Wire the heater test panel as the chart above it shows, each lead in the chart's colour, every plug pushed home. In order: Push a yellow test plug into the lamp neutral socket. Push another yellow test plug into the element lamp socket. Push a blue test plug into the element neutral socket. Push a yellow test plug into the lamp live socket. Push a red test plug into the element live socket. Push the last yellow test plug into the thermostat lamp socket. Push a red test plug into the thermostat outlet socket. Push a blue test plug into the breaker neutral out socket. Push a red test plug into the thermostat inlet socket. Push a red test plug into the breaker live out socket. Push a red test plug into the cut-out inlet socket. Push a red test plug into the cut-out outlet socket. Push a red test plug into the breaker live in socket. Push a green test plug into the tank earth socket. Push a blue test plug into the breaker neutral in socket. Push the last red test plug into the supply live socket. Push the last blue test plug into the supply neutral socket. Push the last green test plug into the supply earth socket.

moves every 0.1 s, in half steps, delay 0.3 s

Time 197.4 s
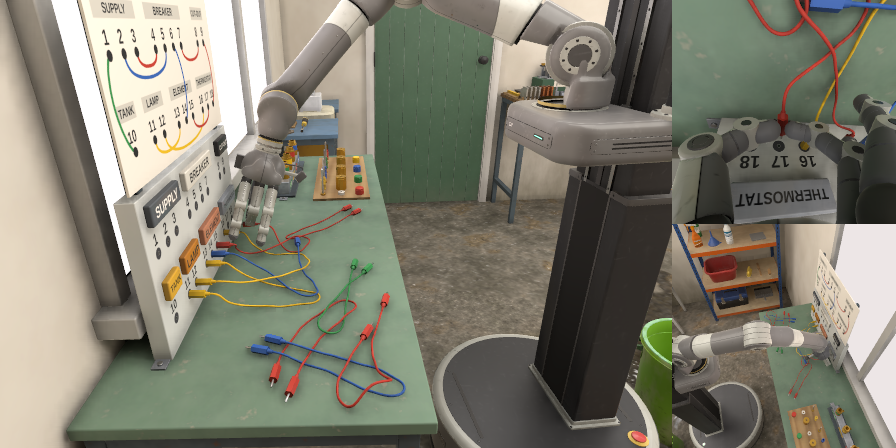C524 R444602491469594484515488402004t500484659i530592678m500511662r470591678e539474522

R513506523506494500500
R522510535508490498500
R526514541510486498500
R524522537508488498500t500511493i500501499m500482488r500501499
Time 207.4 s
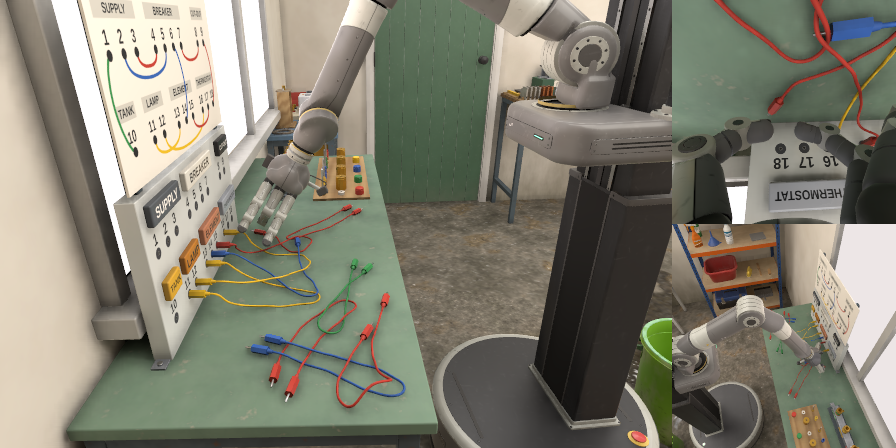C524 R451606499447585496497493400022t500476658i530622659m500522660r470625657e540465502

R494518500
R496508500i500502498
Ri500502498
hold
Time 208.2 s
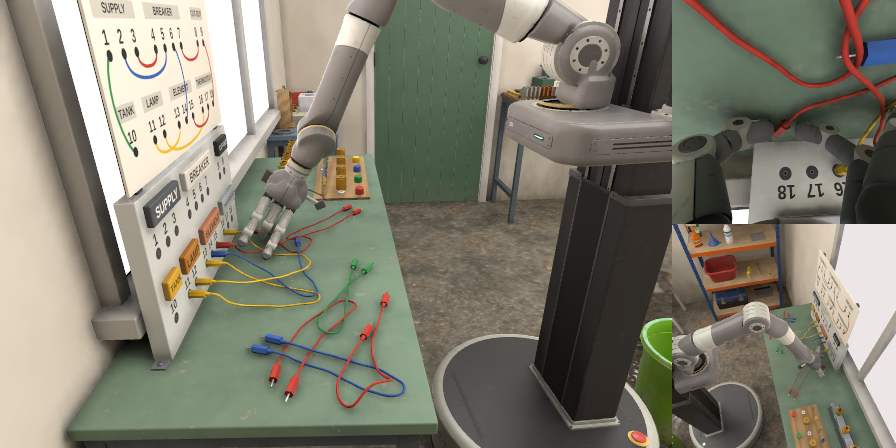C524 R449614500447584495497492400021t500477658i530624658m500521660r470625657e537471503

Rt500503500m500495500
Rm500495500
Rt500503500m500495500
Rt500502499m500495497r500499501
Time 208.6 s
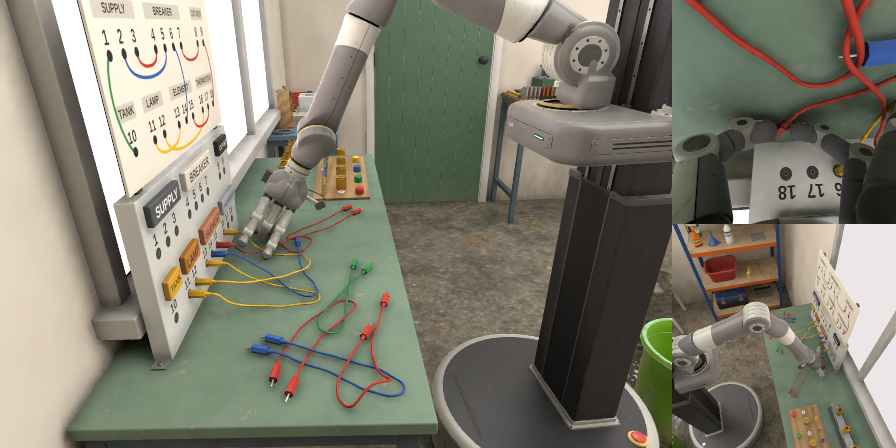C524 R449614500447584495497492400011t500481658i530624657m500515660r470625657e537471503

Rt500509495i500497503m500484490r500494505
Rt500515490i500493506m500475482r500493506
Rt500518488i500490509m500474481r500492506
Rt500520488i500489509m500473482r500492506
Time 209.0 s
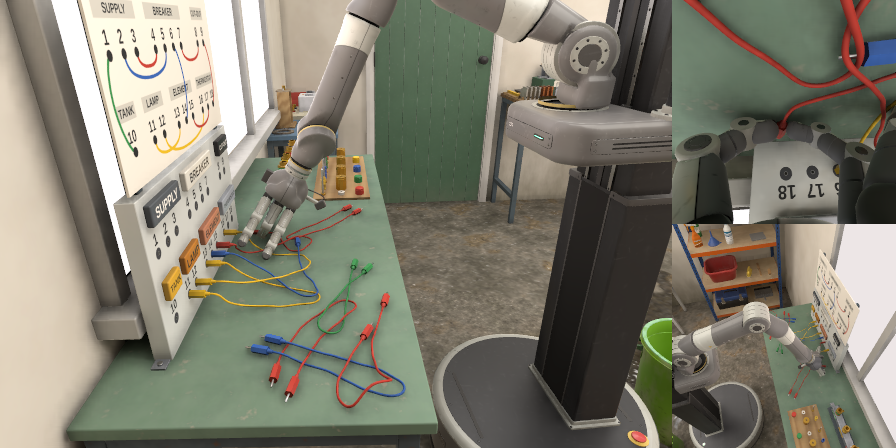C524 R449614500447584495497492400006t500482657i530624658m500512659r470623658e537471503

Rr500492506
Rt500520487r500492505
Rm500472481r500492505
Ri500491507r500492505
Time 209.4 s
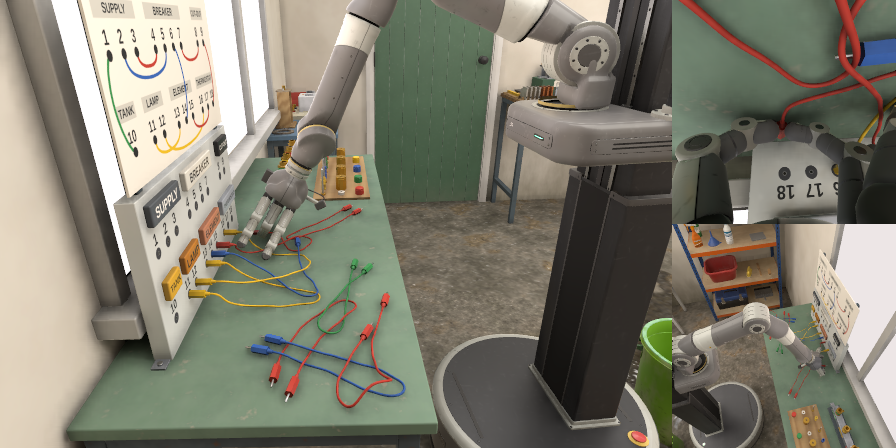C524 R449614500447584494497491400005t500483658i530622660m500511659r470613666e537471504

R500500502r500492505
R500494502r500492505
R500482502t500521487m500470479r500492504
R500468500i500492506
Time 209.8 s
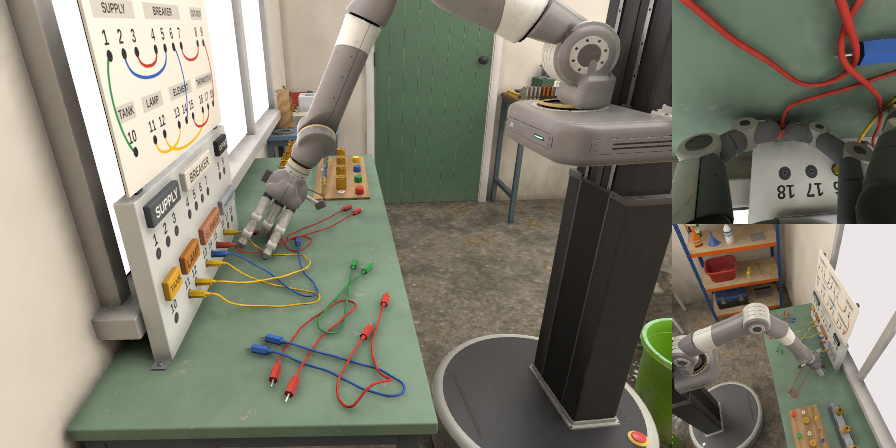C524 R449613500447585494497491400005t500483658i530620661m500511659r470604672e537470504

R498452492502500500500t500520487i500492505m500472480
R499442484500498500500i500492505m500471479r500496501
R499452472500496498500t500517489i500492505m500474483r500496502
R496470466500496498500t500514491i500492505m500479487r500493503
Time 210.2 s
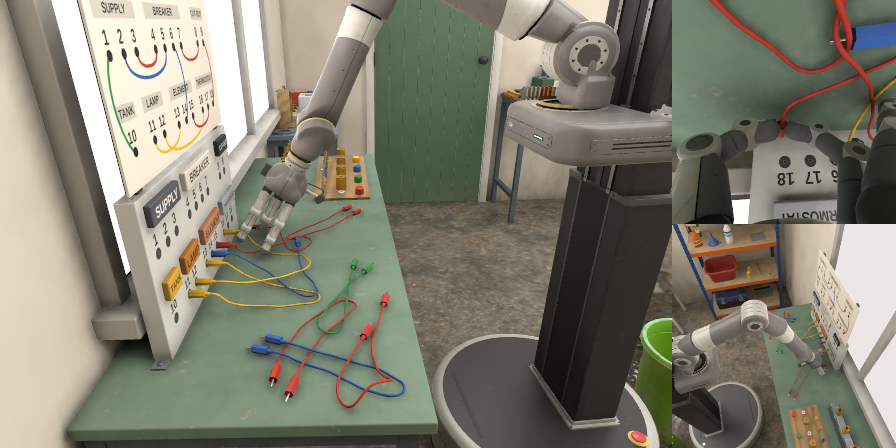C524 R449607500447585495497493400004t500483659i530611668m500511660r470597675e540465503

R488492463500496498500t500511493i500492505m500484491r500495502
R483506469500494498500i500496502r500499500
R483514481i500499500r500502499
R484514491
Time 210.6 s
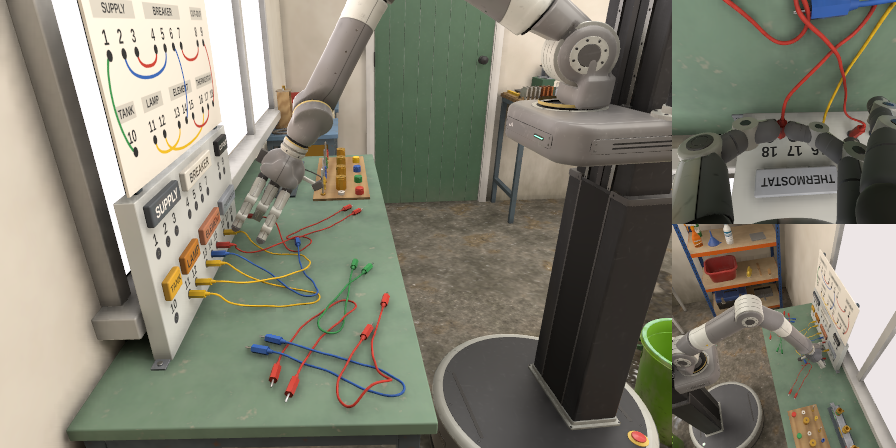C524 R448600493448585494500493400004t500483659i530601674m500511661r470591678e542461502

R488508495i500499500r500503499
R490502500
Rt500511494i500497501
hold
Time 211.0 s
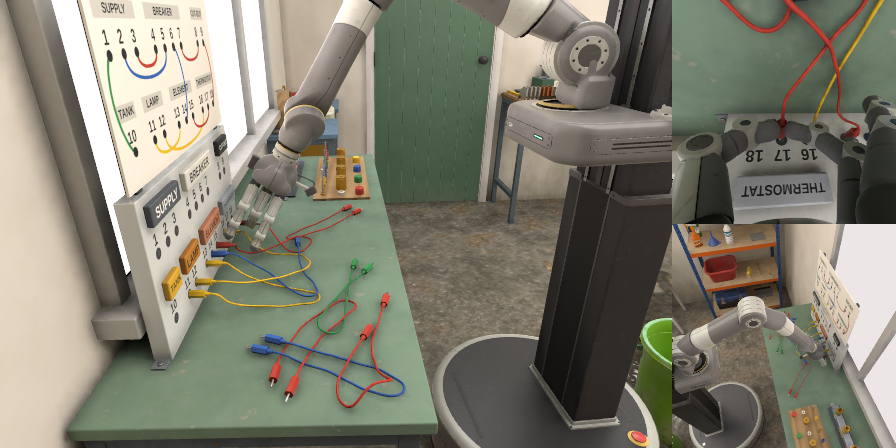C524 R444602490449585493502493400004t500483659i530599675m500511661r470592677e540465501

Ri500497501
hold
R500500500
R498500498500496494500
R496498498501494488500
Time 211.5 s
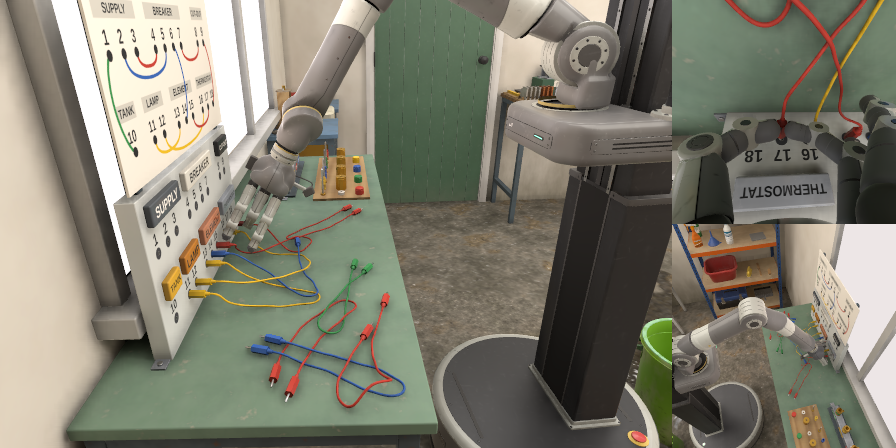C524 R444602490448585493502493400004t500483659i530595676m500511661r470594677e540465502

R496496502499494488500t500512493m500482489
R496498500499492488500t500511493i500499500
R494498500m500483490
R492498500t500513492m500480487
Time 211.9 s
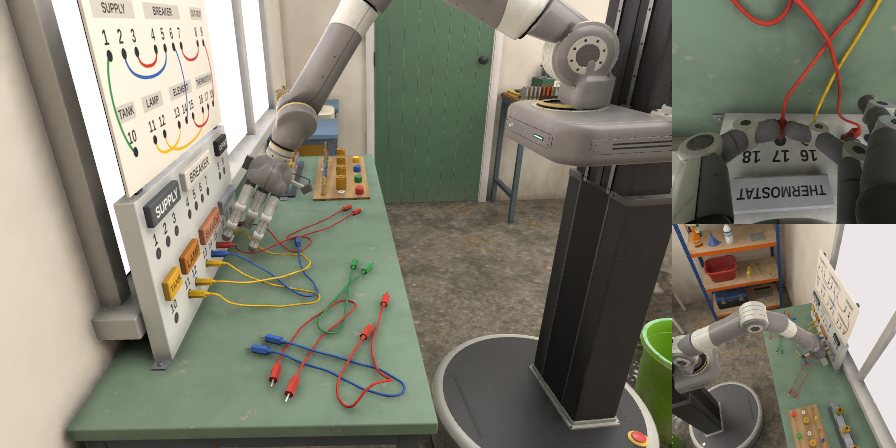C524 R443602490454589491505492400004t500483659i530595676m500511661r470594677e539467508

R492500498t500512493m500481488
R492502500t500511494m500483490
R494502500
R494500500
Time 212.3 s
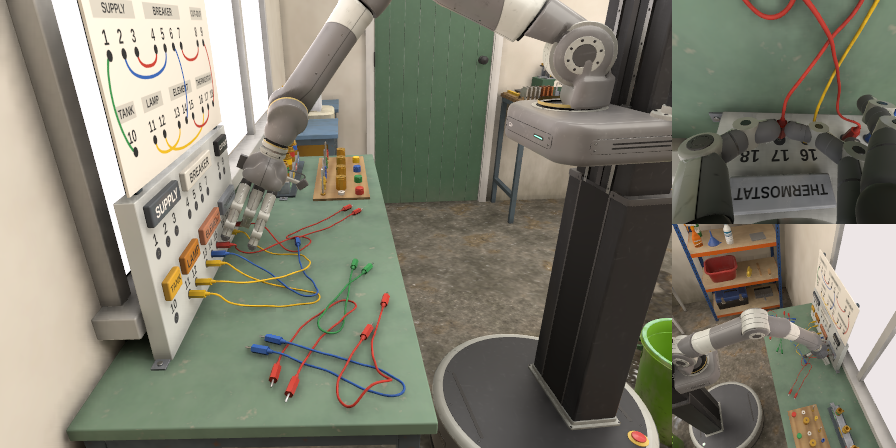C524 R442602490457590490507492401004t500483659i530594676m500511661r470594677e539469512

R494498500
hold
R496500500
Rt500512492i500501500m500480487
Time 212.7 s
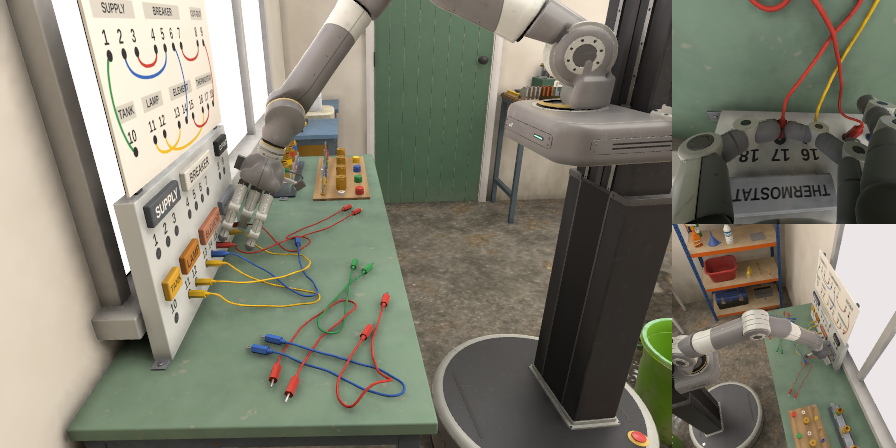C524 R440602490458590490507492401004t500483659i530594676m500511661r470594677e538471512

Rt500514491m500477484
Rt500516490m500475482
Rt500519487m500471478
R496498500500498500500t500521486m500469475
R494498500
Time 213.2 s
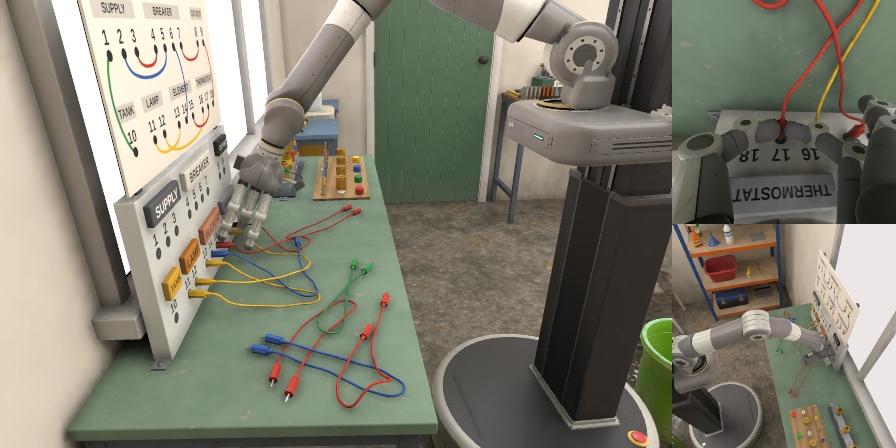C524 R440602490458590490507492401004t500483659i530595676m500511661r470594677e538471512

R492498500500496500500
R490498500
R488498499500496500500
R486498499
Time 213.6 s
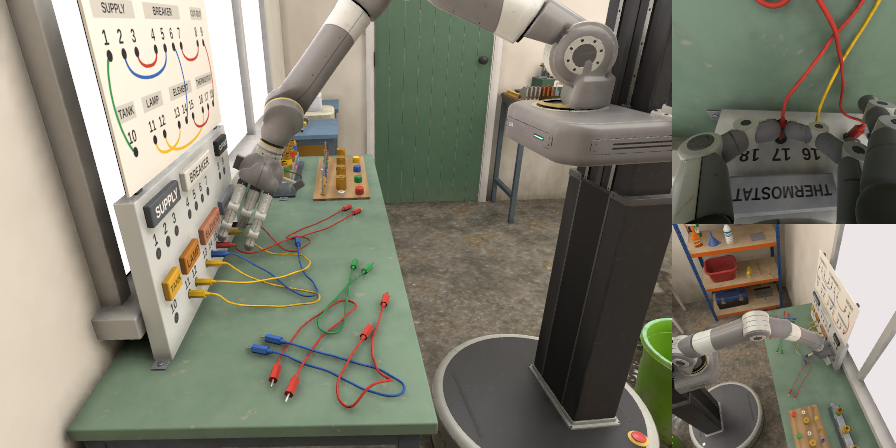C524 R440602490458590489508492401004t500484659i530595676m500511661r470594677e538471513

R488498497
R488496497500498502500
hold
hold
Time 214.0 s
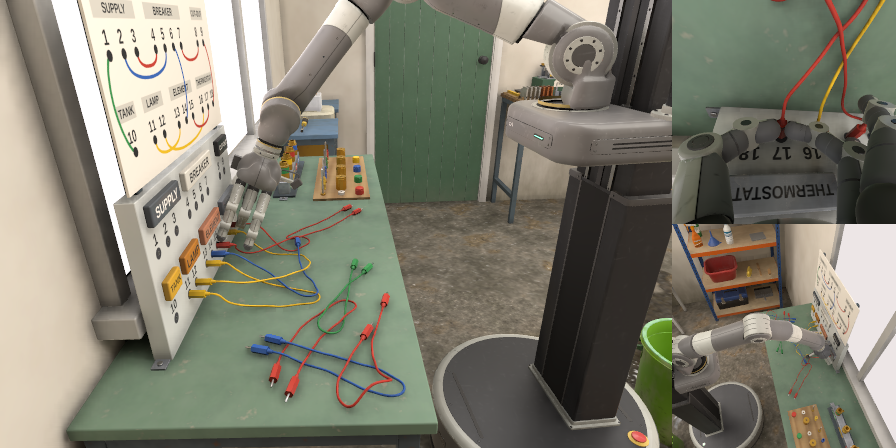C524 R439602490459590488510492401004t500484659i530595676m500511661r470594677e538473515

R494498498t500516490m500475482
R498500500500500500500t500506497m500491495
R500500500t500499500m500501500
R502500500t500498500m500502500
R510504498500494508500t500496500m500504500
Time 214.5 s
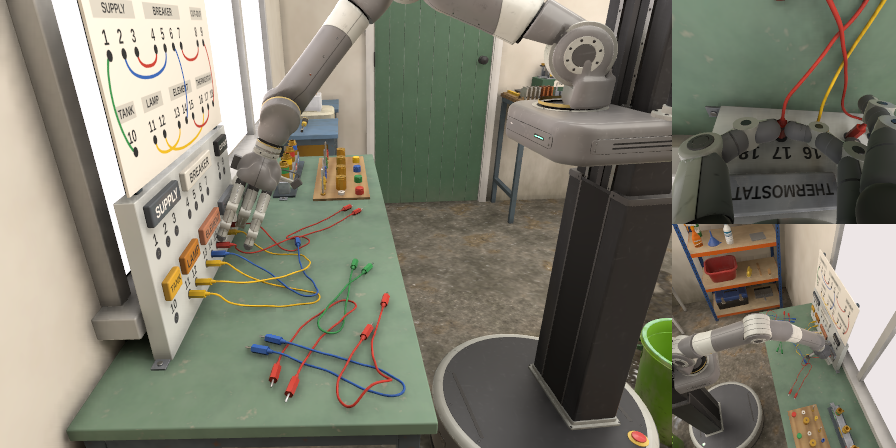C524 R439602490459590488511492401004t500484659i530595676m500511661r470594677e538473515

R522510497499486516500t500495500m500505500
R524514497499484518500t500495499i500514492m500506499r500515492
R518514497497486516500t500498499i500517491
R508510496498490510500t500500499i500517490r500527483
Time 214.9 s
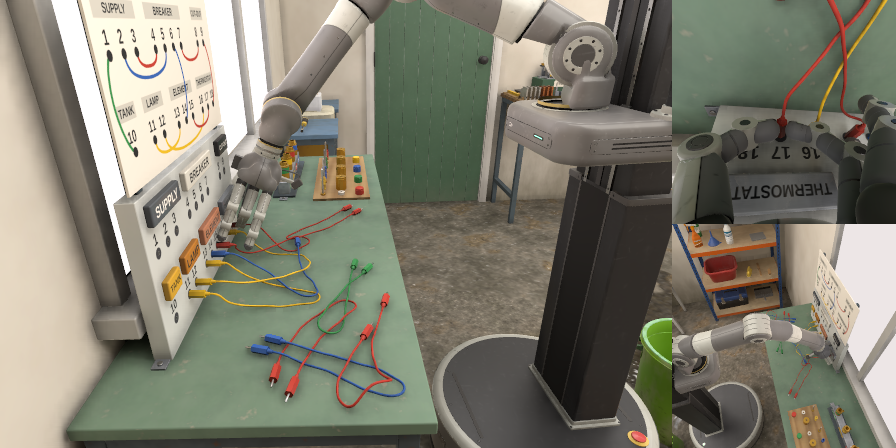C524 R440603490456589487514492401009t500481659i530595676m500513661r470594677e539471516

R502502498500496504500i500515490r500520486
Ri500513490
Rt500506500i500511491m500496500r500505495
Rm500495500
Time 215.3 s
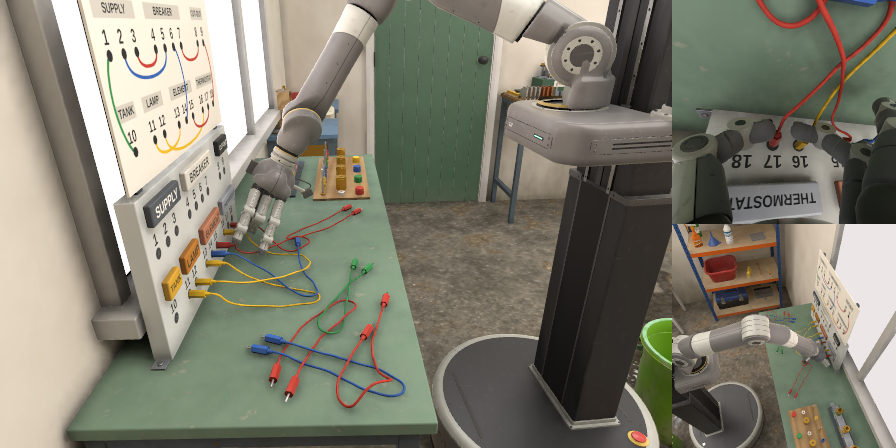C524 R443605489449584481524493403016t500479658i530612667m500518660r470615665e540471518

Rm500495500
Rt500502498i500501500m500496498r500504497
Rt500507496i500496504m500489494r500502499
Rt500501499i500500501m500497499r500504496
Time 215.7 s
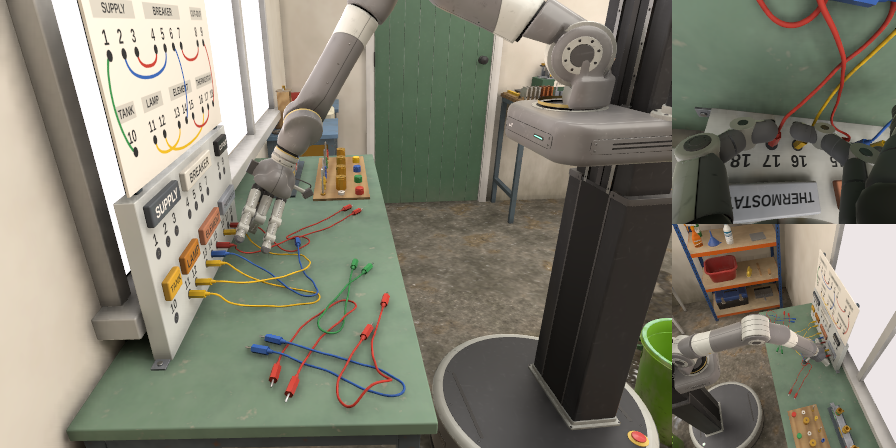C524 R443605489448584482524493403009t500483658i530624657m500515660r470620661e540471518

Rt500504498i500495504m500492497r500499501
R496500500t500502500i500493506m500497500r500494505
R488498499i500492507r500494505
R484498501t500505498i500496503m500494497r500494504
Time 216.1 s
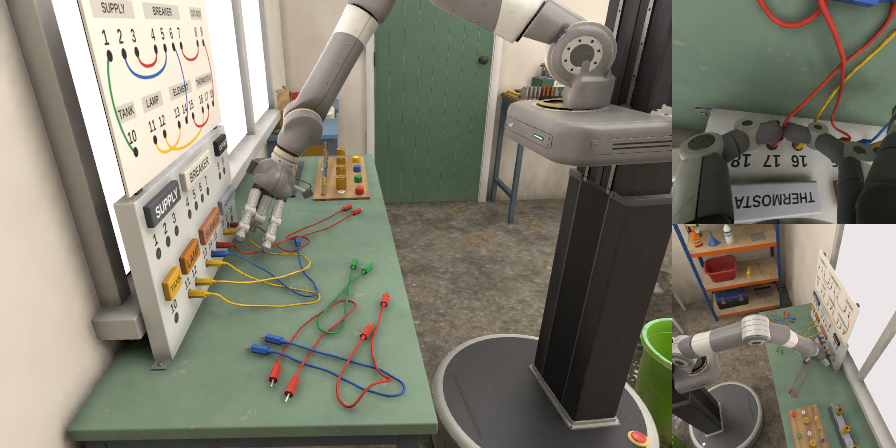C524 R443605489449584482524493403000t500486657i530623658m500509658r470621660e540471518

R480498501t500505498m500492497r500496503
R478498499t500502499m500496499r500499500
R474496499t500501500i500501499m500498500r500499501
R470496501i500502498r500500499
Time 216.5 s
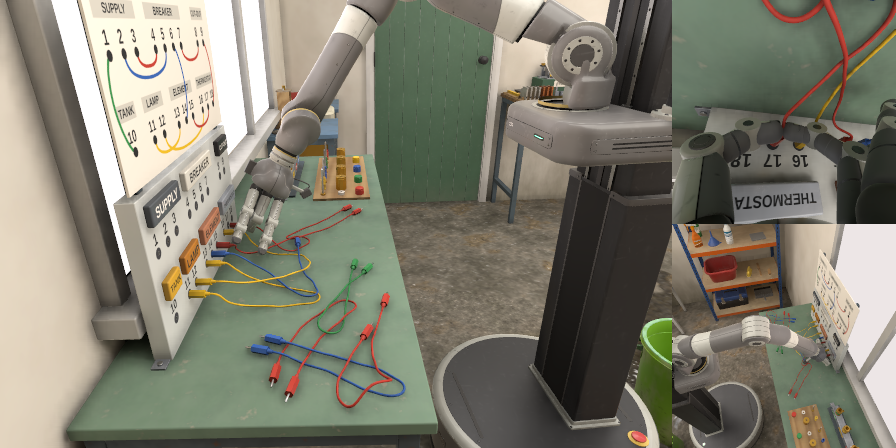C524 R442605489449584482524493403000t500487656i530614666m500508658r470614666e539472519

R466494500r500501499
R466492498r500502498
Ri500502499r500503498
R470494497r500503498
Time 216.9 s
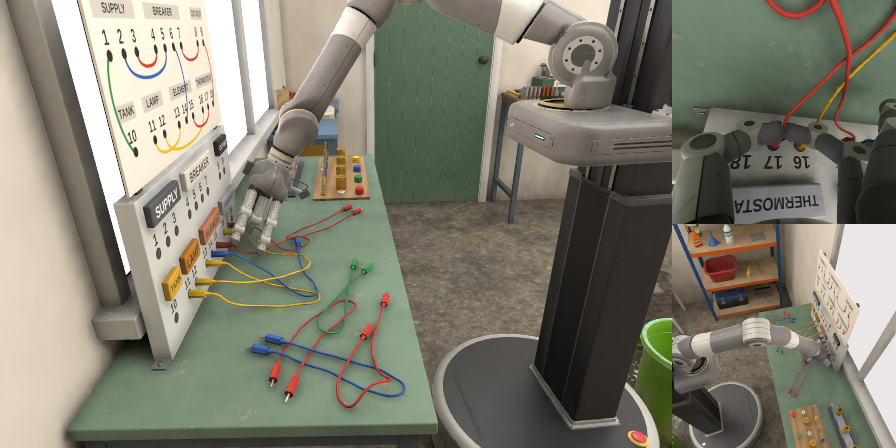C524 R441606489449584482523493403000t500488655i530614665m500510657r470613666e539474519

Ri500501499
Rt500500501i500501499
R478494495t500497502i500503497m500500502r500502498
R482494495t500492502i500506495m500507503r500506495
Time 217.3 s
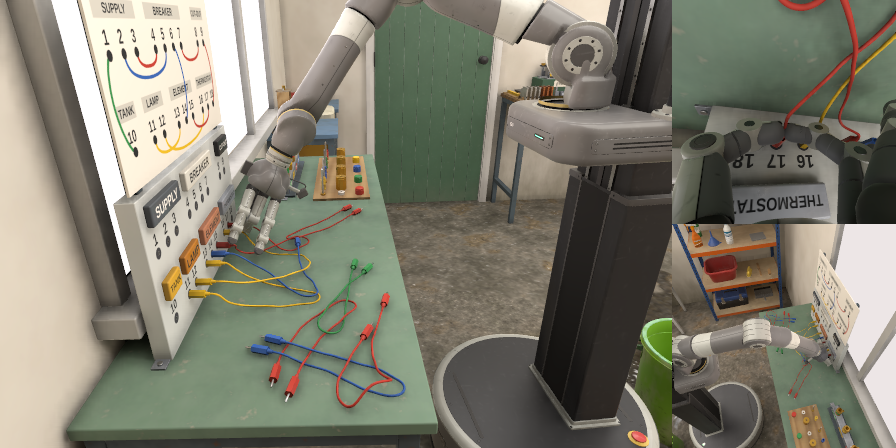C524 R440605490449584482523493403000t500488655i530617664m500510657r470616664e539474520

R490494496t500489503i500507494m500511503r500508494
R500492496t500488503m500512503
R512488499t500488504m500510502
R522480503t500490503m500504501
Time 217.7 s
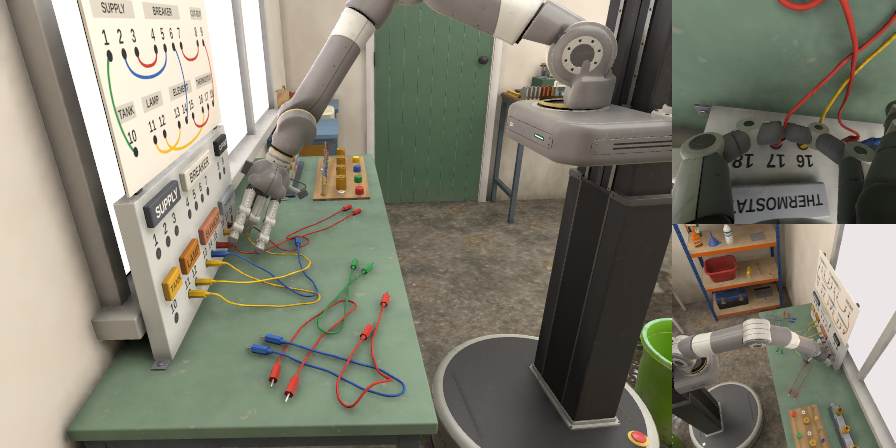C524 R440605490449584482523493403003t500486655i530620661m500512658r470620661e539473519

R530468507t500496501m500501500
R531452513t500501500m500499500r500502498
R529440517500502500500
R527436519500506500500
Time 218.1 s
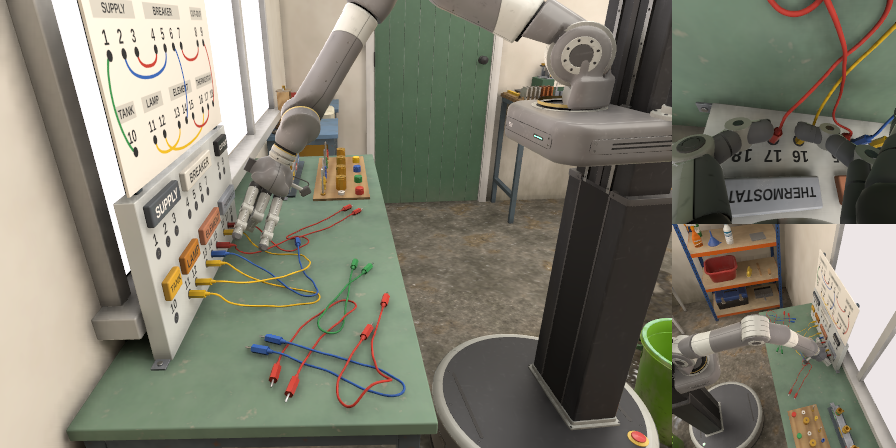C524 R444602489448584482524493403025t500474659i530624657m500523660r470623659e542467519

R530444511500514498500
R530456505500524498500r500503497
R524474497500530498500
R518486493500534498500
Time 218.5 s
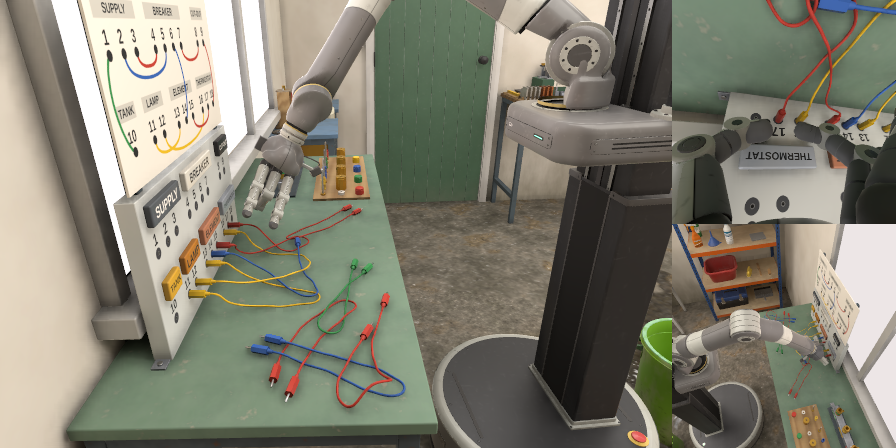C524 R450589493447583484520493402023t500476658i530624657m500522660r470623659e551455518

R516492493500534500500
R516494491500532500500
R516496491500532500500
R514496491502532500500
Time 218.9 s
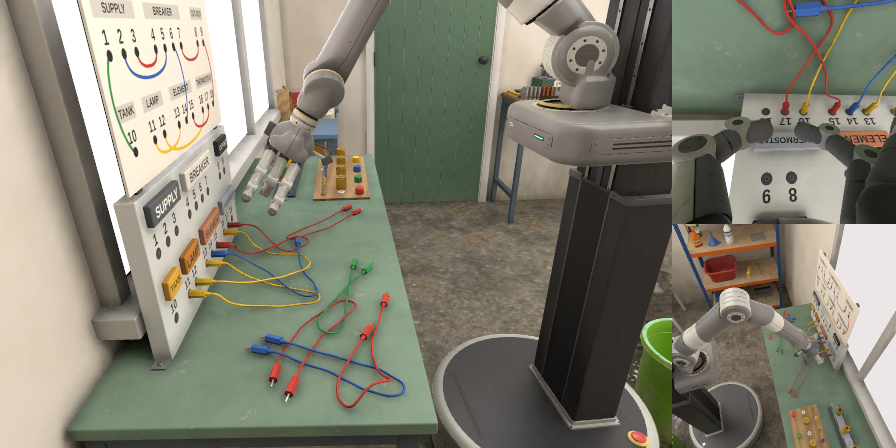C524 R455584493446584495497492400023t500476658i530624657m500522660r470623659e553447496

R517498489502532498500
R517498489502536498500
R518498491500538500500
R519498487500538500500
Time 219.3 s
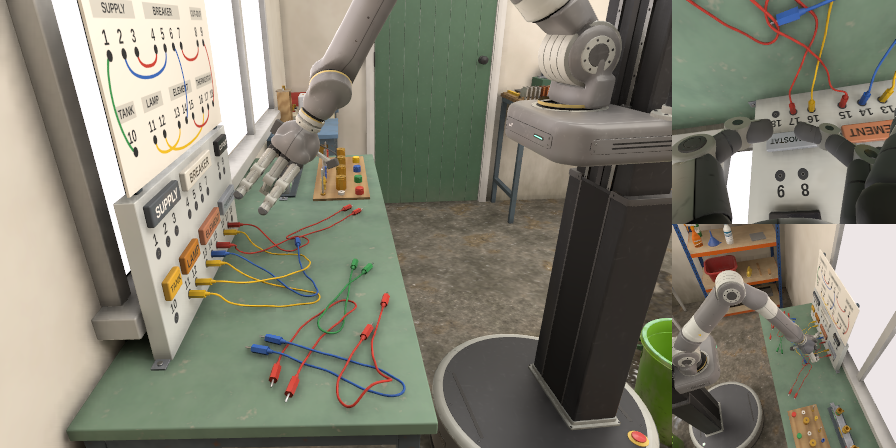C524 R459583491446584508473492404023t500476658i530624657m500522660r470622659e556446476

R521500487502544500500
R523498485502552500500
R527496481502558500500
R531496481502562500500e530552403
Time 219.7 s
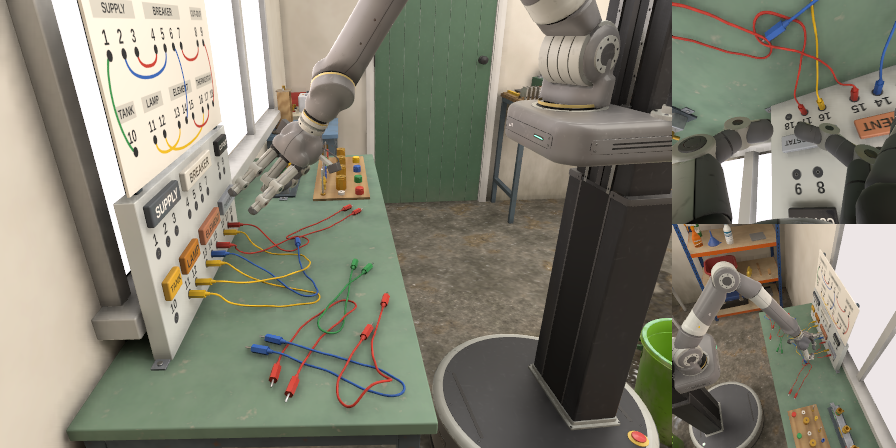C524 R463582489451584522446491416023t500476658i530624657m500522660r470622659e561450454

R529498481500562500500e522554421
R527500485500560500500e513558435
R525510485502554500500
R517524489502544498500
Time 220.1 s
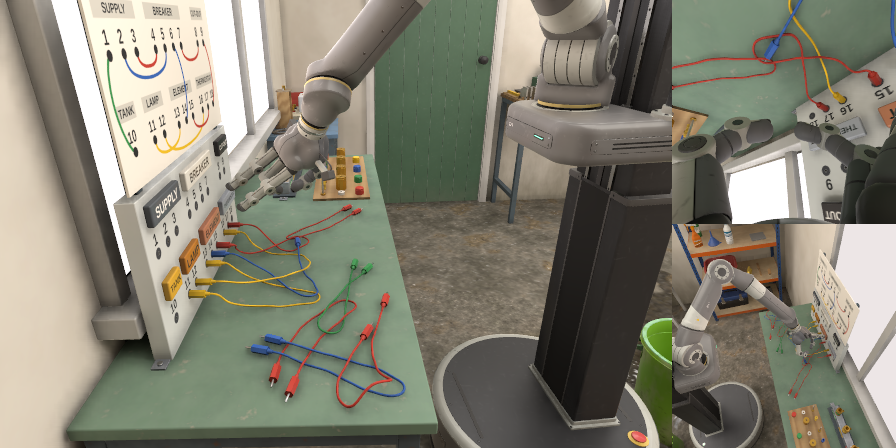C524 R470581486465584541415490448022t500476658i530624657m500522660r470622659e567460434

R508540492500530498500
R498556498500518500500
R492564500500508500500
R490564500
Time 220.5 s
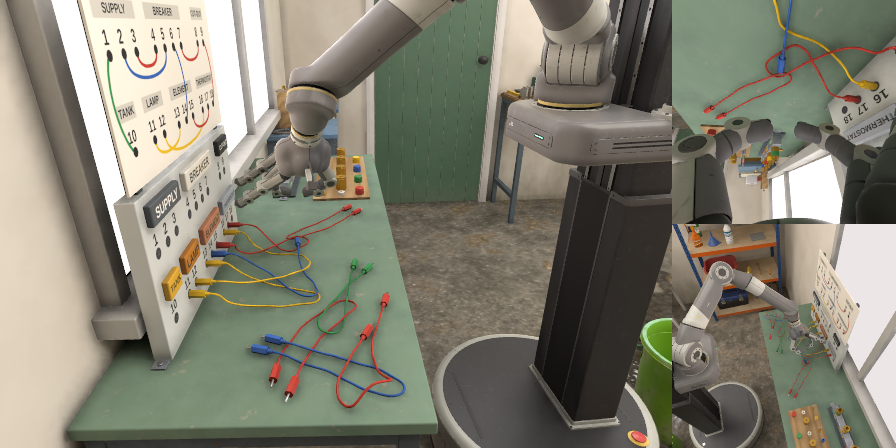C524 R475584483483584551402490483022t500476658i530624657m500522660r470622659e565472426

R492554500
R494538502
R496522500
hold
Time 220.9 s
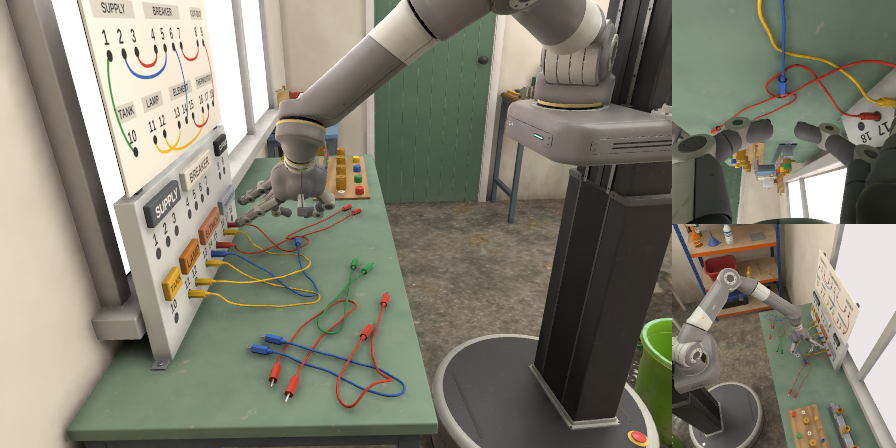C524 R473598483486584552401491489022t500476658i530624657m500522660r470622659e560483425

hold
hold
hold
R500516504500498500500
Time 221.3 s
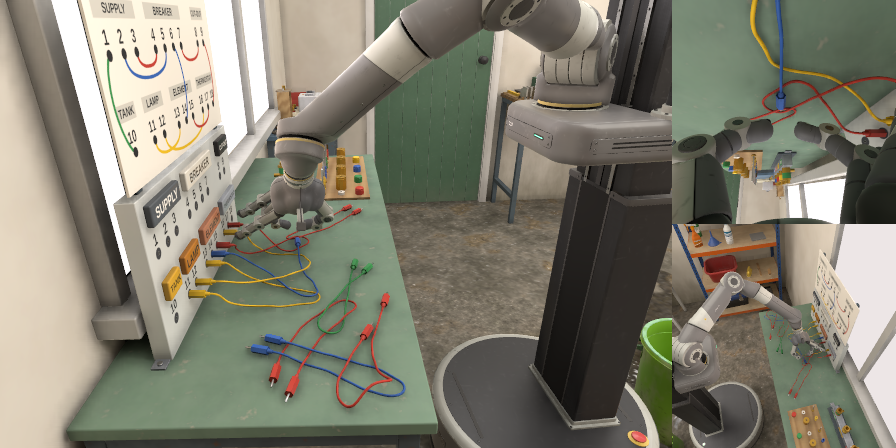C524 R472602483486584552401491489022t500476658i530624657m500522660r470622659e559485425

R498534506500494500500
R498546506500492500500
R498548506500492500500
R500538504
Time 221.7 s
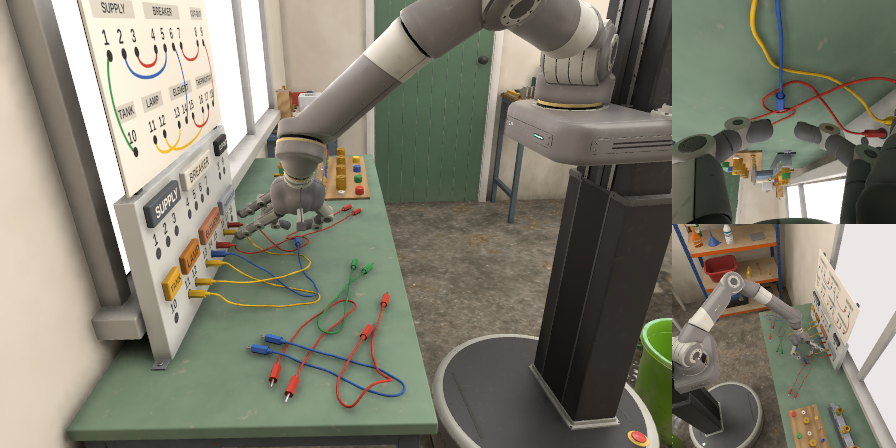C524 R472605483485584552401491487022t500476658i530624657m500522660r470622659e558487425

R500524502
R500510500
Rt500499500m500496500r500502498
Rm500495500
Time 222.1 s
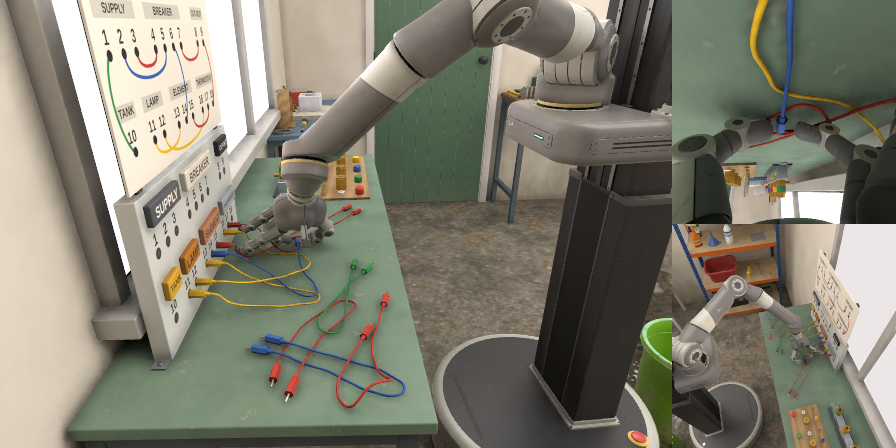C524 R472613484483584551402491483022t500476658i530625657m500522660r470622659e555491425

Rm500495500
Rm500495500
Rm500495500
Rm500495500
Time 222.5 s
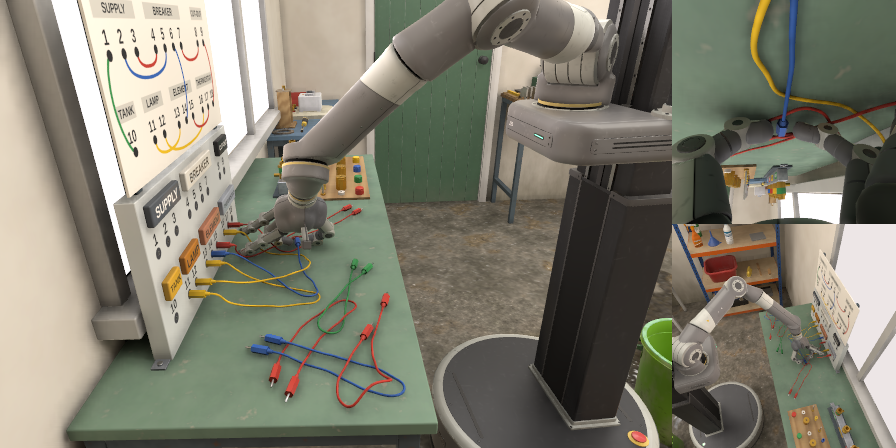C524 R472614484483584551402491483019t500476656i530625657m500518660r470622660e555491426

Rm500495500
Rm500495500
Rm500495500
Rm500494500
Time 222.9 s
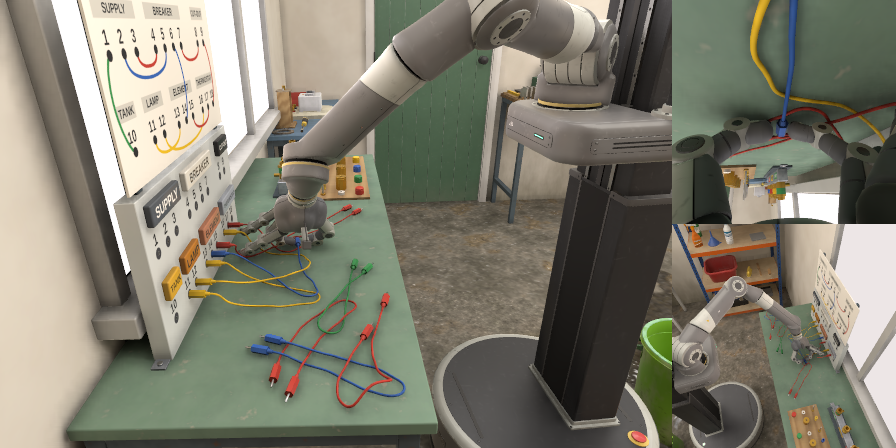C524 R472614484483584551402491483014t500476656i530625657m500513660r470621660e555491426

Rm500494500
Rt500501501m500499499
Rt500509498i500496503m500488492r500501499
Rt500517494i500493506m500478484r500498502
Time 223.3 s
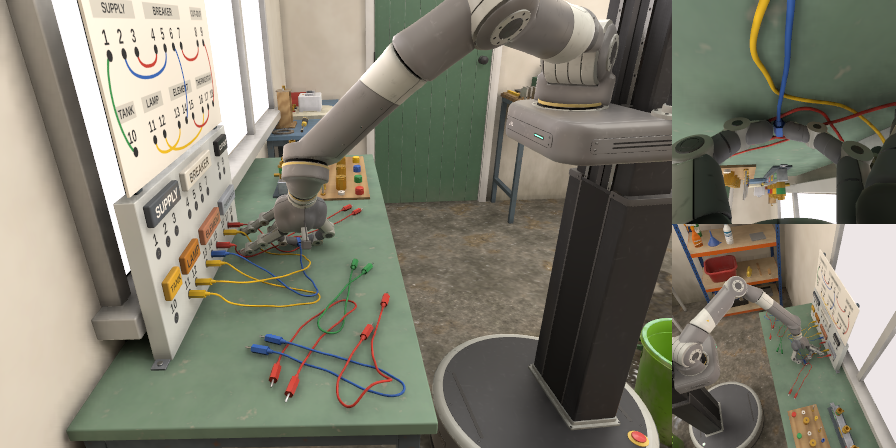C524 R472614484483584551402491483008t500476656i530625657m500507661r470621660e555491426

Rt500521490i500493506m500471477r500494505
Rt500521490i500492506m500470476r500492506
R498508498t500521489i500492506m500469475r500492506
Rt500522489i500492506r500493505
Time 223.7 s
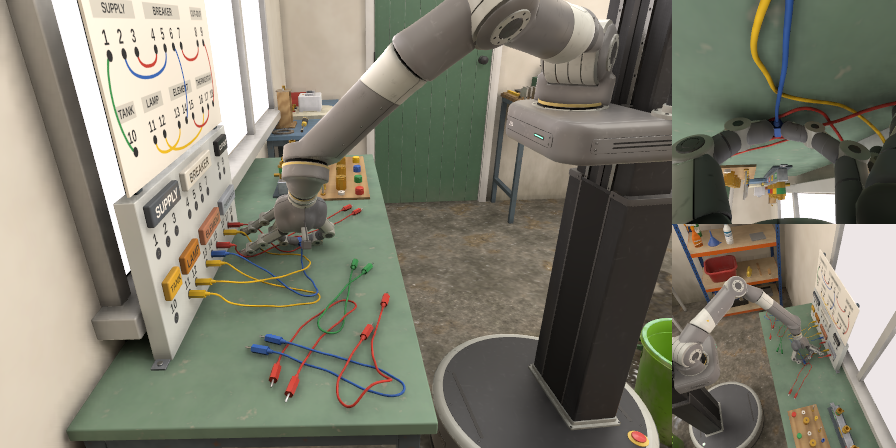C524 R472614484483584551402491483006t500477657i530621660m500507661r470619662e555491426

Ri500492506m500468474r500493504
hold
R500504496t500522488i500492506r500495503
R500500490m500467473r500493504
